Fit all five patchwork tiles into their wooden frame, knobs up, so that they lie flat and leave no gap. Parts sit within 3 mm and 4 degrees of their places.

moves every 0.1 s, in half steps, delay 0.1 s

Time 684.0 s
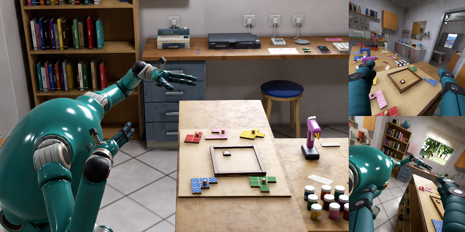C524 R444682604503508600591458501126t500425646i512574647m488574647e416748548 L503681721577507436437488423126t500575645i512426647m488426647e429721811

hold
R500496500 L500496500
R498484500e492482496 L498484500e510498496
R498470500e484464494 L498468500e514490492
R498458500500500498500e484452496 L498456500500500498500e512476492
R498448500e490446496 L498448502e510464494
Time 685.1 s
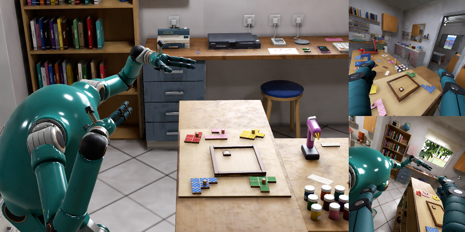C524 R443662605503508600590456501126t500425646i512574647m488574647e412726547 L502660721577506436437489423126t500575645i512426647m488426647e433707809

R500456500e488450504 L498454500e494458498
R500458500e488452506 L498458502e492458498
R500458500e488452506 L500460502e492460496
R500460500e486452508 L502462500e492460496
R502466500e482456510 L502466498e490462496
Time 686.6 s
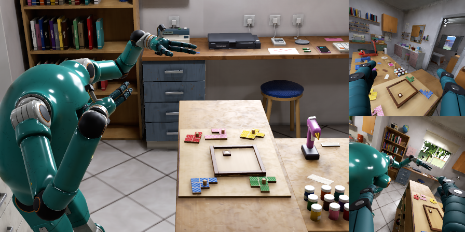C524 R444648604503508600591458500126t500425646i512574647m488574647e405708550 L503647721576507436437488423117t500568646i512433647m488433647e430692807

Lt500491500i500511500m500511500
Lt500493500i500511500m500511500
Lt500494500i500511500m500511500
Lt500494500i500511500m500511500
Lt500494500i500511500m500511500
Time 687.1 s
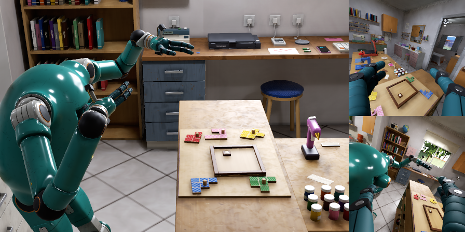C524 R444648604503508600591458500126t500425646i512574647m488574647e406708550 L503646721576507436437488423089t500556646i512450647m488450647e430691807

Lt500493500i500511500m500511500
Lt500492500i500511500m500511500 B502498500
Lt500491500i500512500m500512500 B508494499
Lt500491500i500512500m500512500 B517488497
Lt500491500i500511500m500511500 B526481496
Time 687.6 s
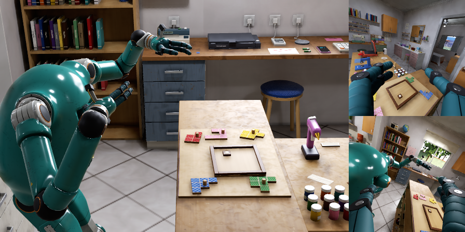C524 R446647602503508600590457500126t500425646i512574647m488574647e408708547 L505646718576507436436488424061t500545646i512466647m488466647e433691804

Lt500491500i500506500m500506500 B533475496
Lt500489500i500504500m500504500 B538471495
L500498498t500488500 B543468494
R500500500 Lt500496499i500505499m500505499 B546466493
Lt500487496i500512497m500512497 B546465493
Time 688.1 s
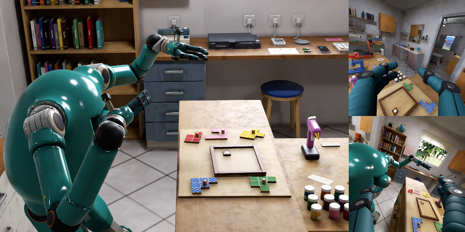C524 R463648581506508600591458498126t500425646i512574647m488574647e424708527 L525646696575507434435488425039t500530646i512474647m488474647e454691783

Lt500497500i500500499m500500499 B546465494
Li500497501m500497501 B545466494
B541469494
Lt500501500i500497501m500497501 B535473495
B529478496
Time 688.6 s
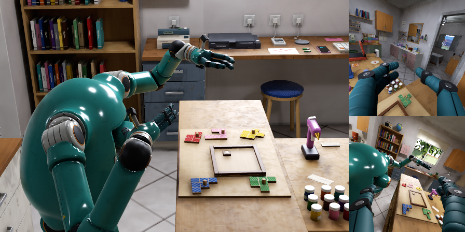C524 R481648557508507599591458496126t500425646i512574647m488574647e440708505 L546646671573507432433488426035t500527646i512475647m488475647e476691760

B522483497
B515489498
hold
hold
hold
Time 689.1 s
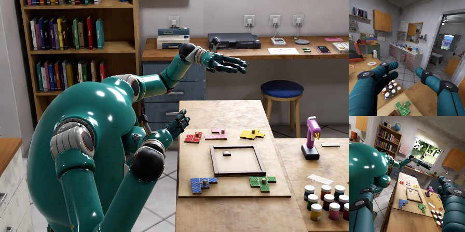C524 R487648550508507599591458496126t500425646i512574647m488574647e445708498 L552646663573507432433488427036t500527645i512474647m488474647e483691753

hold
hold
hold
hold
hold
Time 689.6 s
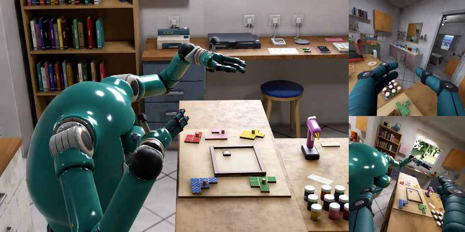C524 R486648551508508599591458496126t500425646i512574647m488574647e445708499 L551646664573507432433488427036t500527645i512474647m488474647e483691754

E507502
E529509
E562519
E593528
E611533
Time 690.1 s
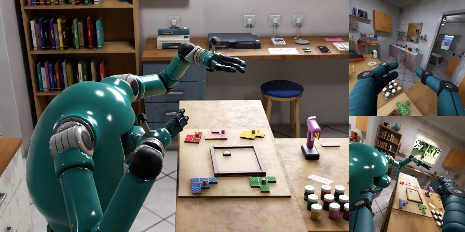C524 R486648551508508599590458496126t500425646i512574647m488574647e445708498 L551646664573507432433488427036t500527645i512474647m488474647e483691754

E609532
E587526
E554516
hold
hold
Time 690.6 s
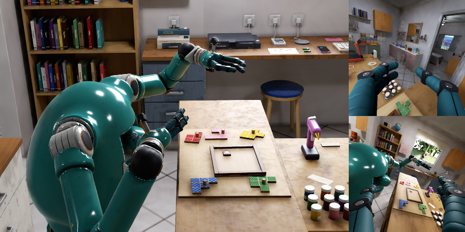C524 R486648551508508599590458496126t500425646i512574647m488574647e445708498 L551646664573507432433488427036t500527645i512474647m488474647e483691754

hold
hold
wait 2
L498504499502502501500
L496512495505508506500
L490530486515518513500
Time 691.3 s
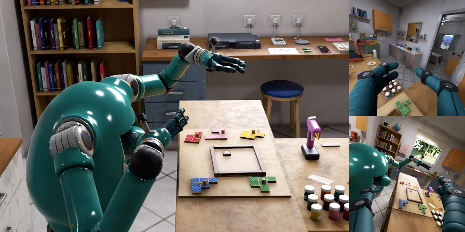C524 R486648551508508599590458496126t500425646i512574647m488574647e445708498 L551647664571510430431488428036t500527645i512474647m488474647e482691754

L486550478522530520500
L482568470530538523500
L477578467535542524500
L473586465540546523500e536474486
L476586464541546518500
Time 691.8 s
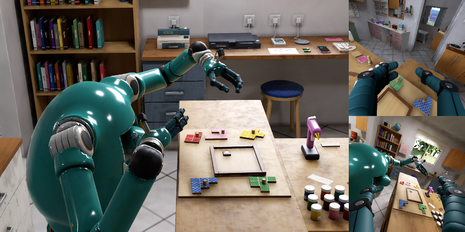C524 R486648551508508599590458496126t500425646i512574647m488574647e445708498 L544667655538543418412489453036t500527645i512474647m488474647e486683754

L477586462543546515500
L477586462545546512500
L476586461546546507500
L476588461547544503500
L474590460544544499500
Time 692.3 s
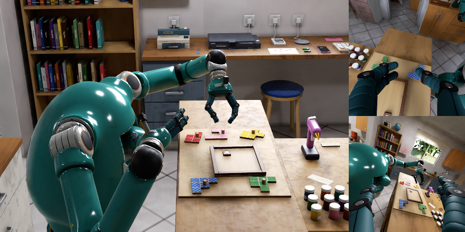C524 R486648551508508599590458496126t500425646i512574647m488574647e445708498 L538689646503574433401492487036t500527645i512474647m488474647e500679745

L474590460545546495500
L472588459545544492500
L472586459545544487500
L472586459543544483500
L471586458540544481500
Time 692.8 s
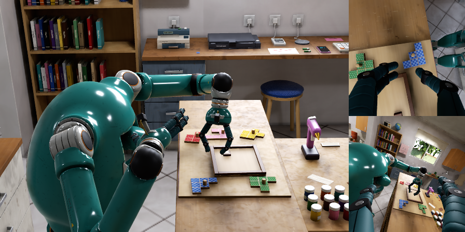C524 R486648551508508599590458496126t500425646i512574647m488574647e445708498 L529716635489596476405497531036t500527645i512474647m488474647e521683719

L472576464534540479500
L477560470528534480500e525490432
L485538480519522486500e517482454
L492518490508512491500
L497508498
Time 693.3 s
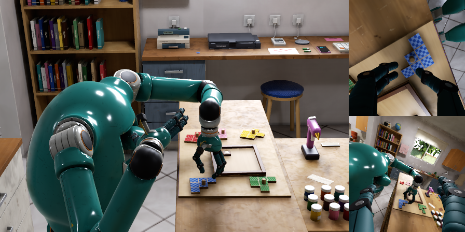C524 R486648551508508599590458496126t500425646i512574647m488574647e445708498 L524730629500600500416500555036t500527645i512474647m488474647e526683703

hold
hold
L498500499
hold
L492500502
L485500504
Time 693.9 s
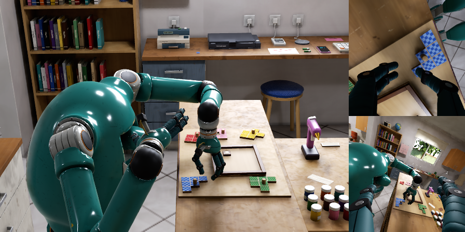C524 R486648551508508599590458496126t500425646i512574647m488574647e445708498 L523731629500600500417500555036t500527645i512474647m488474647e526683703

L470500508502500501500e501488506
L460500512e503476509
L466498511e502480508
L478500507
L491500503
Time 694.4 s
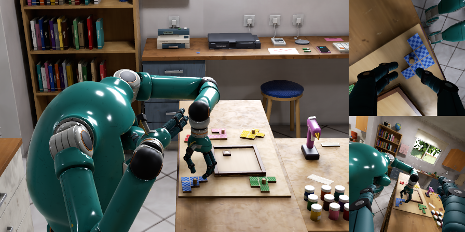C524 R486648551508508599590458496126t500425646i512574647m488574647e445708498 L516730631500600500417500555036t500527645i512474647m488474647e527680705

hold
hold
L491502496t500496500i500505500m500505500
L483506493
L483514493498500499500t500496500i500506500m500506500
L486520495t500496500i500506500m500506500
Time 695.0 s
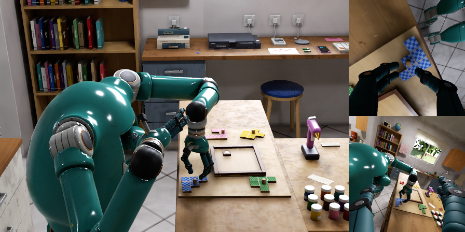C524 R486648551508508599590458496126t500425646i512574647m488574647e445708498 L513731631500600500417500555030t500524645i512477647m488477647e527681704

L492524497t500496500i500506500m500506500
L498524499t500496500i500506500m500506500
L500516500t500496500i500506500m500506500
L500508500t500496500i500506500m500506500
Lt500496501i500506500m500506500
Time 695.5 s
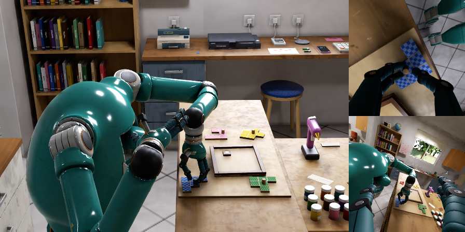C524 R486648551508508599590458496126t500425646i512574647m488574647e445708498 L512737630500600500417500555015t500518645i512486647m488486647e526684703

Lt500496501i500506500m500506500
Lt500495500i500506500m500506500
Lt500494499i500506499m500506499
Lt500497499i500502499m500502499
Lt500494498i500504498m500504498
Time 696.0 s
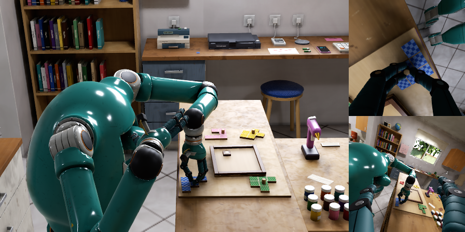C524 R486648551508508599590458496126t500425646i512574647m488574647e445708498 L512737630500600500417500555004t500513646i512492647m488492647e526684703

Lt500491496i500506497m500506497
Li500507497m500507497
Lt500490496i500508497m500508497
hold
hold
L503484502500496500500
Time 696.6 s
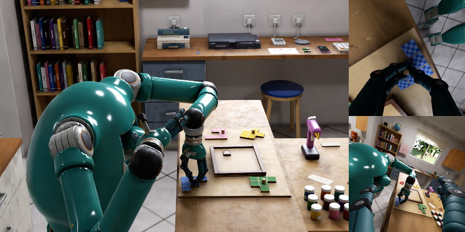C524 R486648551508508599590458496126t500425646i512574647m488574647e445708498 L512737630500600500417500555002t500512646i512493647m488493647e526684703

L508468506500490500500
L519456515500476500500
L529454525500462500500
L539460532500450500500
L545470536500444500500
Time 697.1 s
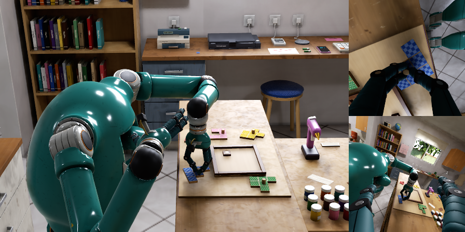C524 R486648551508508599590458496126t500425646i512574647m488574647e445708498 L518727635500600500405500531001t500512646i512493647m488493647e526678709

L547484537500440500500
L547494537500440500500
L547500537500440500500
L547500537500440500500
L547502537501440498500
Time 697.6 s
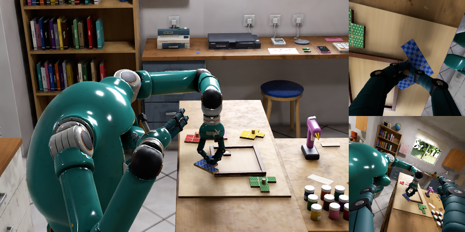C524 R486648551508508599590458496126t500425646i512574647m488574647e445708499 L531724645500600500403500475001t500512646i512493647m488493647e522675719

L547506537501440498500
L547514537500442500500
L544520538500442500500
L539524534501448498500
L537522528501456498500
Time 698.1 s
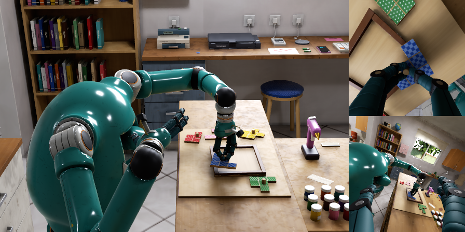C524 R486648551508508599590458496126t500425646i512574647m488574647e445708498 L543729655500600501431501428001t500512646i512493647m488493647e518676725

L524516519500470500500
L512508511500484500500
hold
hold
hold
L499500502
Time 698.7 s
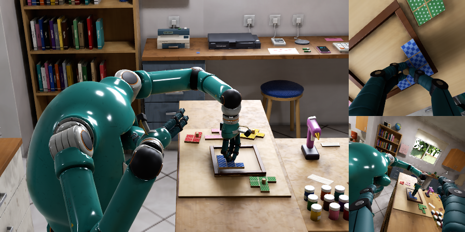C524 R486648551508508599590458496126t500425646i512574647m488574647e445708498 L546731658500600501442501419001t500512646i512493647m488493647e517677726

L501500506499500497500
L500504507
L499508504
L500510500
L500510500
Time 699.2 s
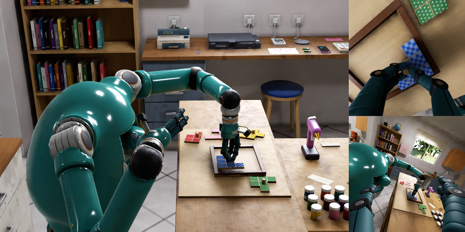C524 R486648551508508599590458496126t500425646i512574647m488574647e445708498 L546732659502600501442502419001t500512646i512493647m488493647e516677728

L500510500
L498510499
L498508496
L498508496
L498510499
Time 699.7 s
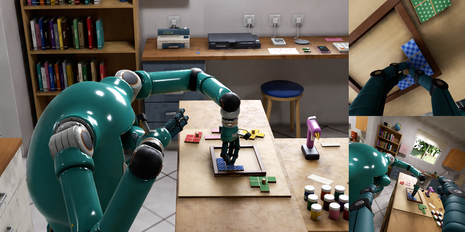C524 R486648551508508599590458496126t500425646i512574647m488574647e445708498 L546735659501600501442502419001t500512646i512493647m488493647e516678727

hold
L500504500
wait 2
L500502500t500492496i500506497m500506497
Lt500497498i500500499m500500499
Lt500506500i500491500m500491500
L500500500t500510500i500486500m500486500
Lt500510500i500486500m500486500
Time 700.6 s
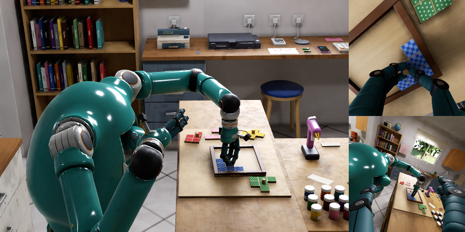C524 R486648551508508599591458496126t500425646i512574647m488574647e445708498 L546736659501600501442502419008t500514645i512489646m488490646e516679727

L500496500t500506500i500491500
L500484500i500497500m500496500
L499470502m500499500
L500460507499500497500
L499458519498500492500
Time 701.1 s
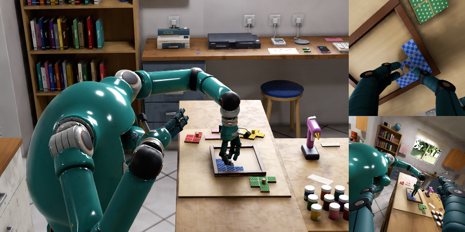C524 R486648551508508599590458496126t500425646i512574647m488574647e445708498 L546731659502600501442502419026t500522645i512479646m488478646e516676728

L500464546499502484500
L498474574498506479500
L496486597500508476500
L497496607504508476500
L499500611508506481500
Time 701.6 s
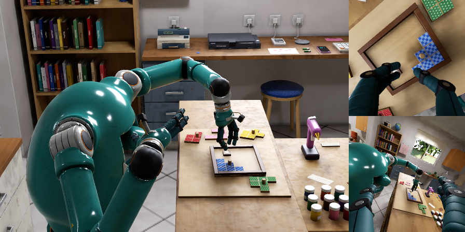C524 R486648551508508599590458496126t500425646i512574647m488574647e445708499 L546724677519598500440512421026t500522645i512479646m488478646e500665746

L499500611510506490500
L499502611508508498500
L501506612508508506500
L503514612507506515500
L504524610504506522500
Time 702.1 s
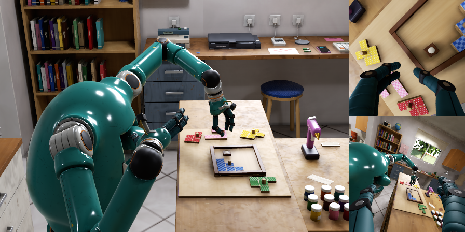C524 R486648551508508599590458496126t500425646i512574647m488574647e445708499 L545725707523597506435520427026t500522645i512479646m488478646e479650756

L503528602499506526500
L501526586495506525500
L502518557492504522500
L502510528493502517500
L500504510
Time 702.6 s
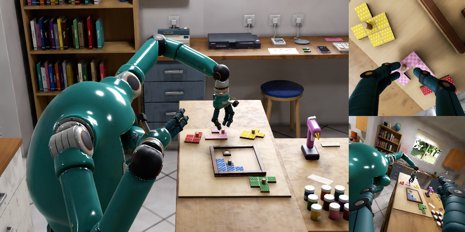C524 R486648551508508599590458496126t500425646i512574647m488574647e445708498 L545731729502600501429502429026t500522645i512479646m488478646e479651756

hold
hold
hold
L502506501500502500500t500496500i500504500m500504500
L502512501i500505500
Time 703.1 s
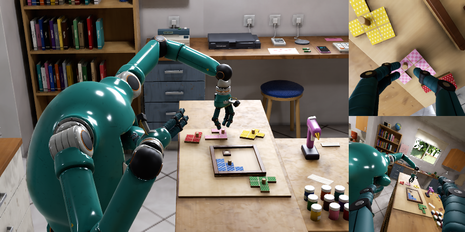C524 R486648551508508599590458496126t500425646i512574647m488574647e445708498 L545731730500600500429500430026t500522645i512479646m488479646e479651756

L499518502t500496500m500504500
L499522502t500496500i500505500m500504500
L500520500t500496500i500505500m500504500
L502516501t500496500i500505500m500504500
L500510500t500496500i500505500m500504500
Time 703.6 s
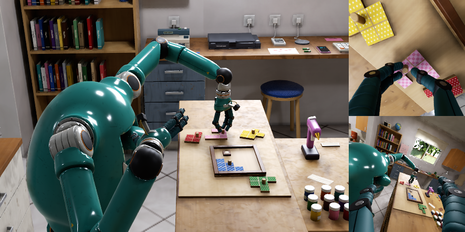C524 R486648551508508599590458496126t500425646i512574647m488574647e445708498 L546736730500600500428500430013t500516645i512486647m488485646e480653756

Lt500496500i500505500m500504500
L500502500t500496500i500505500m500504500
Lt500496500i500505500m500504500
Lt500501500i500500499m500502500
Lt500497498i500502498m500502499
Lt500494497i500505498m500504498
Lt500491496i500507497m500505497
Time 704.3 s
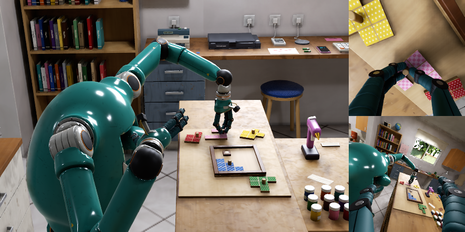C524 R486648551508508599590458496126t500425646i512574647m488574647e445708498 L546737730500600500428500430004t500512645i512491646m488489647e480654756

Lt500493497i500505498m500504498
Lt500495498i500502499m500503499
L500496500m500504499
L499482497500498500500
L499468494500490500500
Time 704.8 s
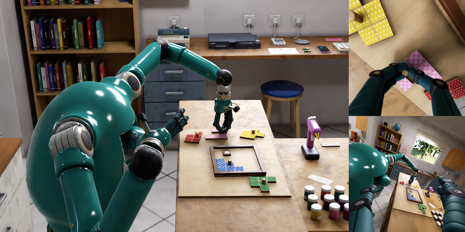C524 R486648551508508599590458496126t500425646i512574647m488574647e445708498 L545737730500600500429500430002t500511645i512493646m488489646e480653756

L497456486500474500500
L496452478500458500500
L495458472500446500500
L494470469500438500500
L496482468500436500500
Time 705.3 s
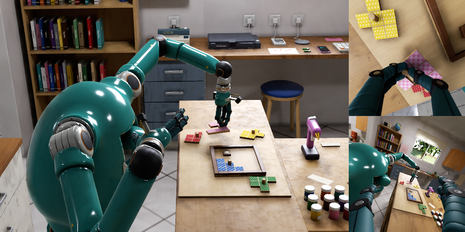C524 R486648551508508599590458496126t500425646i512574647m488574647e445708498 L545726725500600500457500410002t500511645i512493646m488489646e479650756

L497494466499434502500t500495498m500505498
L496500468497434501500t500494498i500503499m500506498e511500495
L494500467498434499500t500493497i500504499m500507497e511502495
L494500467500434500500e508506498
L494500467500436500500
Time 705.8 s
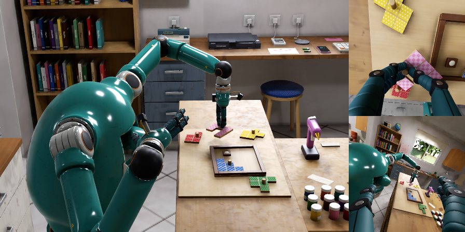C524 R486648551508508599591458496126t500425646i512574647m488574647e445708498 L543724716500600500517500401002t500510645i512493646m488490646e482651755

L497500466500436500500
L496502468499434502500
L496500468500434500500
L494500467500436500500
L494500467498436499500
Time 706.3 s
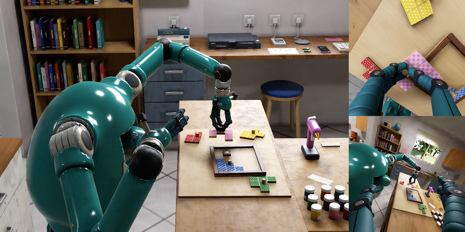C524 R486648551508508599590458496126t500425646i512574647m488574647e445708498 L542724707500600500570500429002t500510645i512493646m488490646e486654754

L496500468498434499500
L496498468500434500500
L497500466500434500500
L497500466500436500500
L494500467499436502500
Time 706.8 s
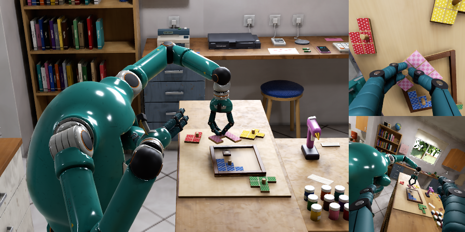C524 R486648551508508599590458496126t500425646i512574647m488574647e445708498 L541724698500600500597500477002t500510645i512493646m488490646e489657752

L494502467497434501500
L494506467498434499500e517504490
L496514468500434500500e521510488
L496520468500436500500
L495526472499442502500
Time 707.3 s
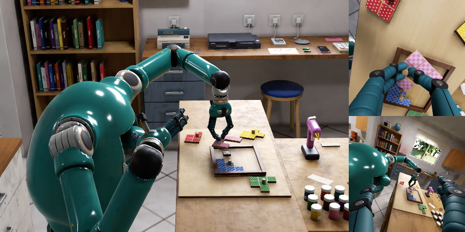C524 R486648551508508599590458496126t500425646i512574647m488574647e445708499 L539726688500600499591500542002t500510645i512493646m488490646e496662749

L495522475500450500500
L497516483500466500500t500494498i500503499m500506498
L498508492500484500500t500496498i500502499m500505498
L499504497500494500500
hold
